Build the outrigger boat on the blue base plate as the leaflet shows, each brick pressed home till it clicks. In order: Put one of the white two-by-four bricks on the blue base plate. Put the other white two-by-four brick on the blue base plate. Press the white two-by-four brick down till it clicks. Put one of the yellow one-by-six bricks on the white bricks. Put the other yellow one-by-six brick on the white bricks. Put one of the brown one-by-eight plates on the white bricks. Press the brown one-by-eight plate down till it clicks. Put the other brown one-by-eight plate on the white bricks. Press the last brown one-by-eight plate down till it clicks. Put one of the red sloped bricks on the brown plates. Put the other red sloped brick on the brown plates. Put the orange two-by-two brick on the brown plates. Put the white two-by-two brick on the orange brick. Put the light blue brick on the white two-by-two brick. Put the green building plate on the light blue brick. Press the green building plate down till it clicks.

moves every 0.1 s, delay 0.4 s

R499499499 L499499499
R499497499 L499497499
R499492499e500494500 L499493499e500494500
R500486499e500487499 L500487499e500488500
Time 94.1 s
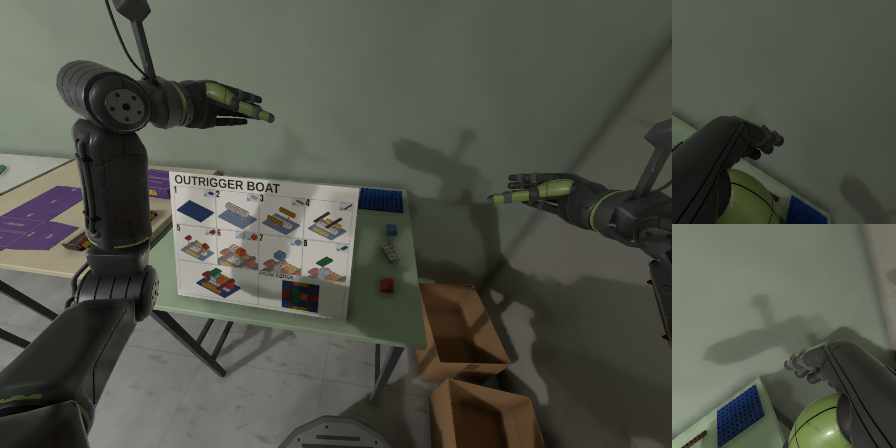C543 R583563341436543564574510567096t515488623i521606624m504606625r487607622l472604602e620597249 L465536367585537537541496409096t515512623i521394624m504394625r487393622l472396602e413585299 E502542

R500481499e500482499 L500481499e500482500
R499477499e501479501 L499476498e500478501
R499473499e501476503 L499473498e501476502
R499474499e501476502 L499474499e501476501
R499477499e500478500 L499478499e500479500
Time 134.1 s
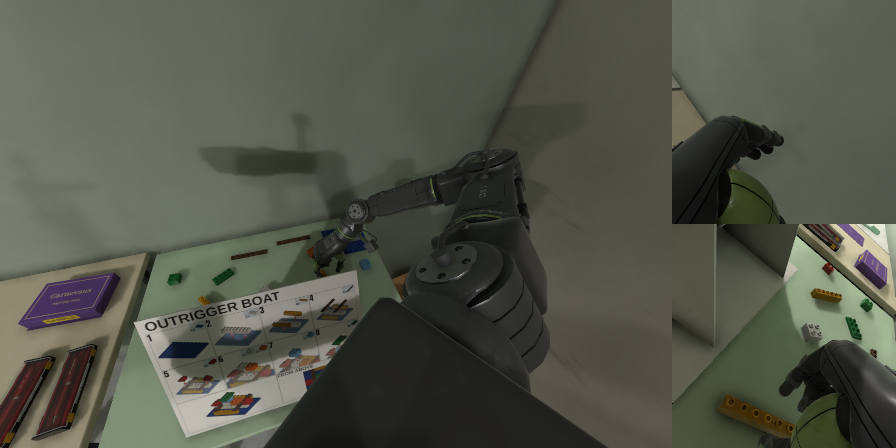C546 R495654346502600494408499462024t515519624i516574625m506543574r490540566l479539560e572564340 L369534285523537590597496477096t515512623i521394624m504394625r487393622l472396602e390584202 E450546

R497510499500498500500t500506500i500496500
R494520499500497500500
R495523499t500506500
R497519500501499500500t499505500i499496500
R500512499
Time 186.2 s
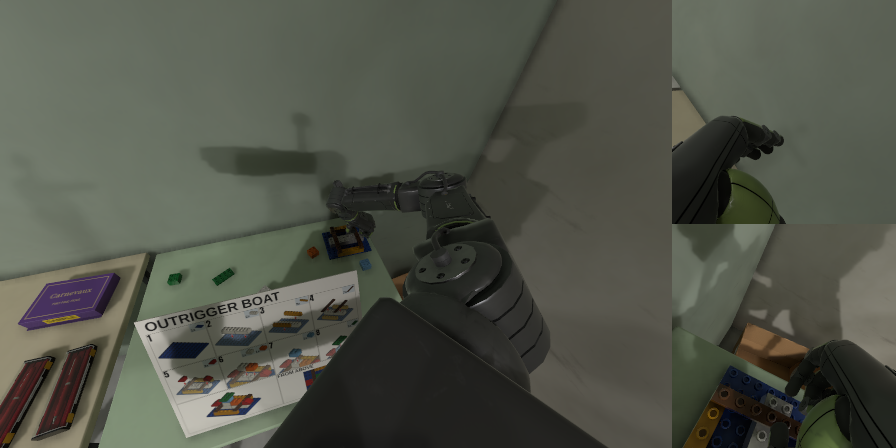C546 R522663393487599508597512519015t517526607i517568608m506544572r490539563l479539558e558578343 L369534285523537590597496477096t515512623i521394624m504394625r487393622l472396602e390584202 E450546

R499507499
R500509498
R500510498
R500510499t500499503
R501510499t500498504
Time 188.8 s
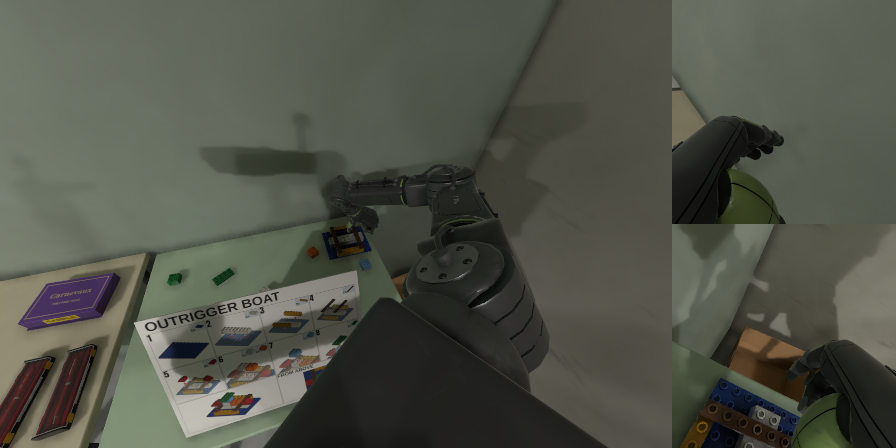C546 R524658393487599508597512519067t516491624i515602625m506543574r490540566l479539559e560575343 L369534285523537590597496477096t515512623i521394624m504394625r487393622l472396602e390584202 E450546

R514490487501484500500t500513501i500484501
R526489474501478499500t500515501i500485501
R534489461502473499500t500512500i500488500
R535491452502472499500t500506500i500494500
R531493448502473500500t500505500i500495500
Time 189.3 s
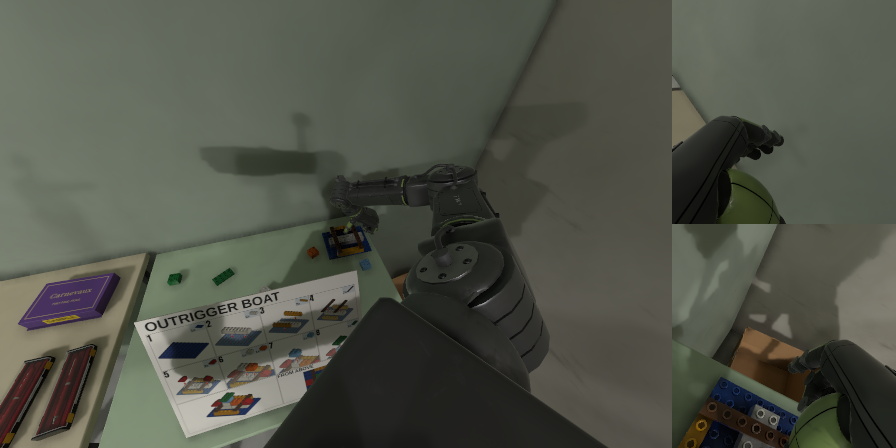C546 R525656392486599508596511527061t515494624i515598625m506543574r490540566l479539559e566571342 L369535285523537590597496477096t515512623i521394624m504394625r487393622l472396602e390584201 E450546

R525494445501473500500t500501500
R519495442501473500500t500506500i500494500m500500499r500500499l500501499
R513497441502473501500t500503500i500499500m500500501r501500500l500501500
R509498440502473501500t500503500i500496500m500501500r500500499e507482491
R503498440502473501500i500502500m500500501r500500501l500500501
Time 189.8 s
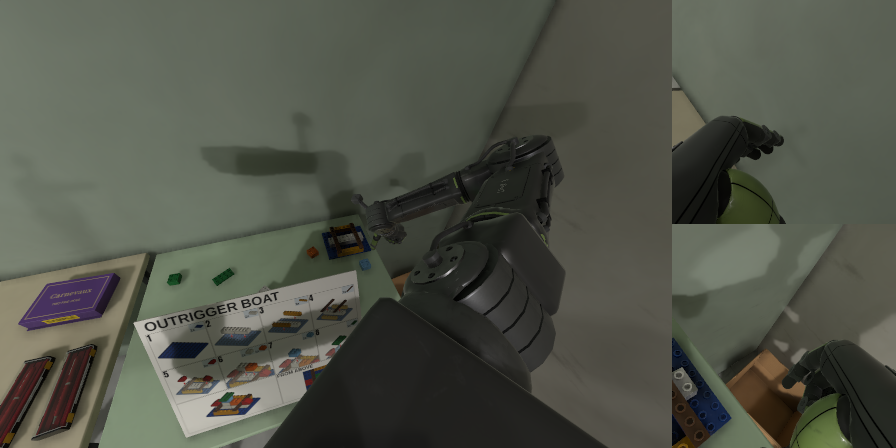C546 R542652370485599506571507570040t515508624i515583625m506543574r490540566l479539559e584549332 L368534285523537590597496477096t515512623i521394624m504394625r487393622l472396602e390584202 E450546

R496499441502473502500
R490502442502472502500
R485503444502472502500
R483505451502474502500
R483506460502476502500
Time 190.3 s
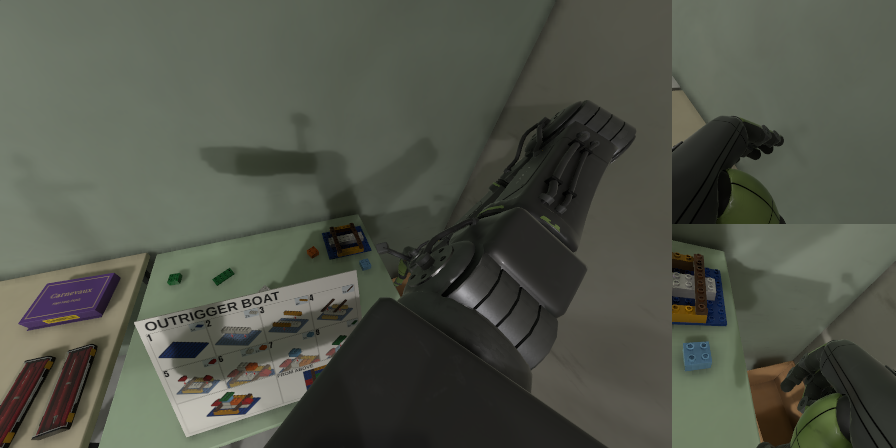C546 R547651337483599501527504596035t515512624i515580625m506544574r490540566l479539559e587542329 L368534285523537590597496477096t515512623i521394624m504394625r487393622l472396602e390584202 E450546

R487507473501480502500
R492507485500485502500
R497504494500492501500
R499501498
hold
